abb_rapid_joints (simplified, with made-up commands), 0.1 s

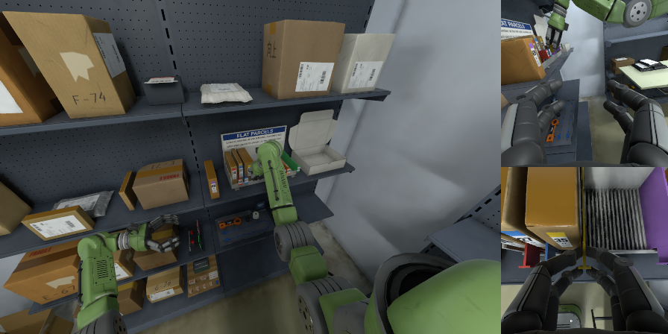R joints 8 29 37 58 40 -112 119, 736 -274 1116, 53 -2 -85, 0 -100 2, 0, tips 18 -7 146, 18 7 146, -18 10 148, -18 -10 147. L joints 20 26 16 50 139 -142 45, 572 125 1064, 0 -99 -12, -99 2 -17, 65, tips 18 40 147, 18 -40 147, -18 -40 146, -18 40 146. Torso joints 788. Base. Head -19 36. Camera 118 -28 1651, 76 -26 -59, -32 -95 0
T_ROB_R: MoveAbsJ [7.9,29.1,37.0,57.5,39.6,-111.7,119.2], v10, fine, tool0;
T_ROB_R: g_MoveTo 0.0;
T_ROB_R: Set_thumb [18.4,-6.8,146.3];
T_ROB_R: Set_index [18.4,7.0,146.2];
T_ROB_R: Set_middle [-18.4,9.7,147.7];
T_ROB_R: Set_ring [-18.4,-10.4,147.3];
T_ROB_L: MoveAbsJ [19.8,26.5,15.6,49.9,138.8,-142.2,45.1], v10, fine, tool0;
T_ROB_L: g_MoveTo 64.6;
T_ROB_L: Set_thumb [18.4,40.3,146.5];
T_ROB_L: Set_index [18.4,-40.3,146.7];
T_ROB_L: Set_middle [-18.4,-40.0,146.2];
T_ROB_L: Set_ring [-18.4,39.7,146.1];
Set_torso [788.1];
Set_base [0.0,0.0,0.0];
Set_head [-18.7,36.0];

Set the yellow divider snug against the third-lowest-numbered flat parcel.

T_ROB_R: MoveAbsJ [8.0,29.2,36.7,57.0,39.6,-111.5,119.1], v40, fine, tool0;
T_ROB_R: g_MoveTo 0.2;
T_ROB_R: Set_thumb [18.4,11.5,136.2];
T_ROB_R: Set_index [18.4,-20.1,130.1];
T_ROB_R: Set_middle [-18.4,-20.3,128.8];
T_ROB_R: Set_ring [-18.4,19.6,129.3];
T_ROB_L: g_MoveTo 65.1;
T_ROB_L: Set_thumb [18.4,40.5,146.5];
T_ROB_L: Set_index [18.4,-40.6,146.8];
T_ROB_L: Set_middle [-18.4,-40.4,146.3];
T_ROB_L: Set_ring [-18.4,40.4,146.2];
